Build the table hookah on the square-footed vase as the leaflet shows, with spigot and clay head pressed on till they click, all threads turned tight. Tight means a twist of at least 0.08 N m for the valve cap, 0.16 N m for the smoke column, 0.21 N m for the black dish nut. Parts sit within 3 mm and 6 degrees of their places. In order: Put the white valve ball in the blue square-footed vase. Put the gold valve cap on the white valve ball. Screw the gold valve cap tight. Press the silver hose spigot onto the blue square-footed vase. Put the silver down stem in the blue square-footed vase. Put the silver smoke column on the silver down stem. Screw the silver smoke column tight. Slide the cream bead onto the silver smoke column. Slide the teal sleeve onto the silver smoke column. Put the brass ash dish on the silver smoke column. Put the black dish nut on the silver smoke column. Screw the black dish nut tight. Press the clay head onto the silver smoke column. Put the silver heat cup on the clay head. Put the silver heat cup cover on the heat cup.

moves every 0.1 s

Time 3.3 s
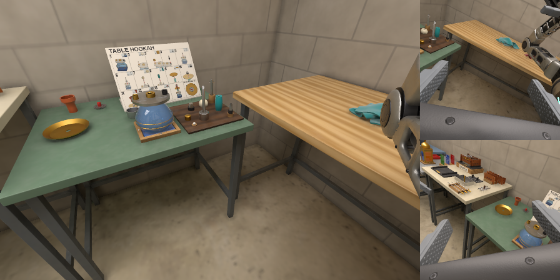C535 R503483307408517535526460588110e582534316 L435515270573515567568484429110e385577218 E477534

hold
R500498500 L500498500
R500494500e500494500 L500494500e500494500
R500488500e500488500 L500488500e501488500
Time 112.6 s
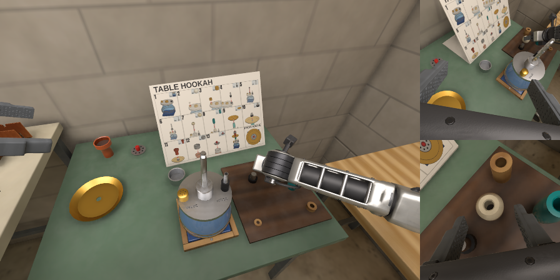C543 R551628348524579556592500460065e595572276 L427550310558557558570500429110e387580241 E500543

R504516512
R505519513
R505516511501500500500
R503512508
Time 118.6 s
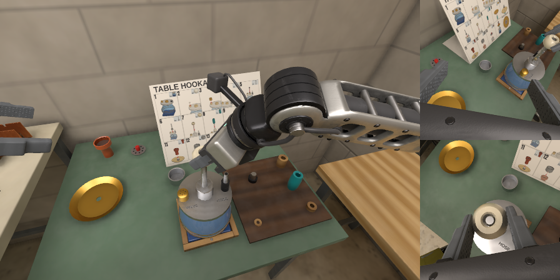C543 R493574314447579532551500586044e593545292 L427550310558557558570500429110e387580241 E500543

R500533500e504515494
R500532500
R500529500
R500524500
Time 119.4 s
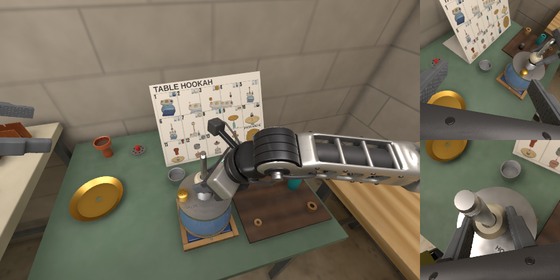C543 R493594314447579532551500586044e594556288 L427550310558557558570500429110e387580241 E500543

hold
R500500500
hold
R500500500500500500516
hold
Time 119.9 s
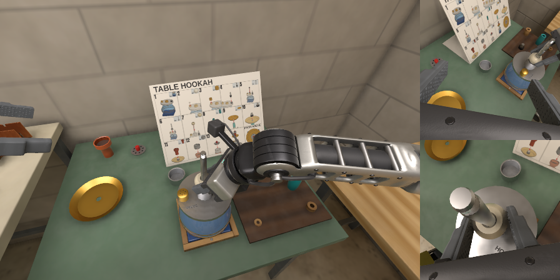C543 R493595314447579532551500586046e594556288 L427550310558557558570500429110e387580241 E500543

hold
hold
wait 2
R504490498
R510480497
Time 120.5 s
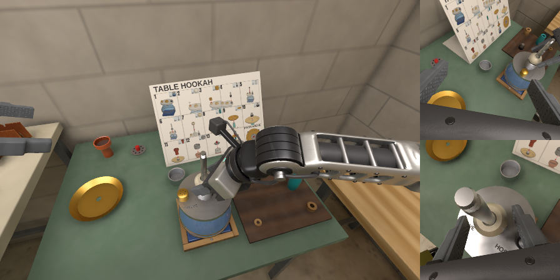C543 R494592313447579532551500586060e594555288 L427550310558557558570500429110e387580241 E500543

R521474497
R532475498
R542484502500503501500e537481472
R548496506501506501497
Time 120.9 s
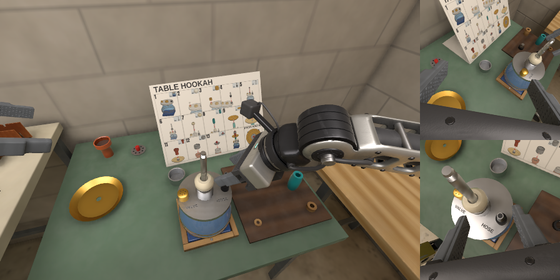C543 R507584313447578533553500585060e606548280 L427550310558557558570500429110e387580241 E500543

R550508508503509502500
R549515510504512503500
R548520512504513503500
R546522512504513503500
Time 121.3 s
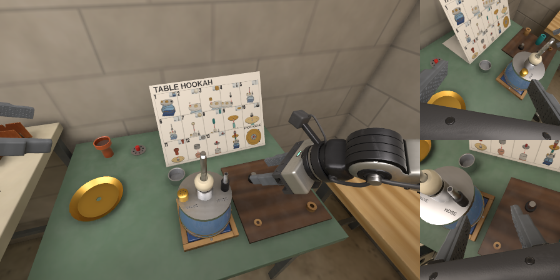C543 R530590318451574547568498574057e620545261 L427550310558557558570500429110e387580241 E500543

R546525512504513503500
R545526512504512503500
R545527512505512503500
R544528512505513503500
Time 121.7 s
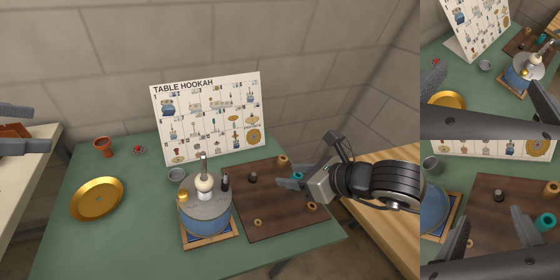C543 R547600323457569558579497562057e625543247 L427550310558557558570500429110e387580241 E500543

R542529511504514503500
R537527511504513503500
R526519508503510503500
R515512505502507502500e499513491
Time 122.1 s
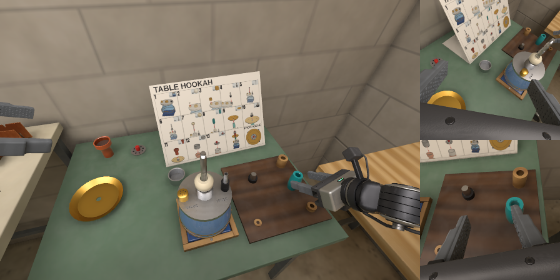C543 R563611327466563570589498546057e626544242 L427550310558557558570500429110e387580241 E500543

R510507504502505501500e498519487
R510508503502505501500e497521485
R511508503502505501500e496520485
R509509504502507502500e492529482
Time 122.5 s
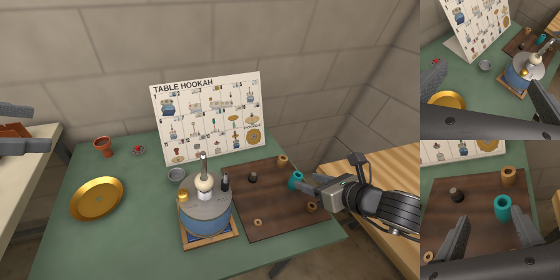C543 R567614328469561573592499540057e625552236 L427550310558557558570500429110e387580241 E500543

R510510504503510502500e485543473
R512510502504511502500e481544470
R509506501502507501500e487526481
R503502501e495509494
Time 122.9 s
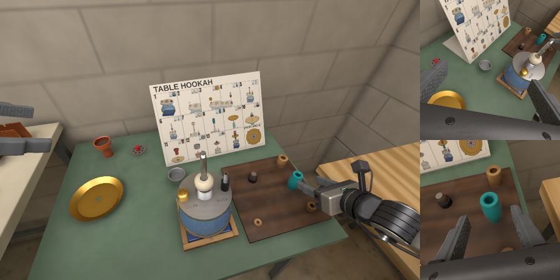C543 R571618329477557579596500528057e619566226 L427550310558557558570500429110e387580241 E500543

R500500501500501500500e499502499
hold
hold
R498508507
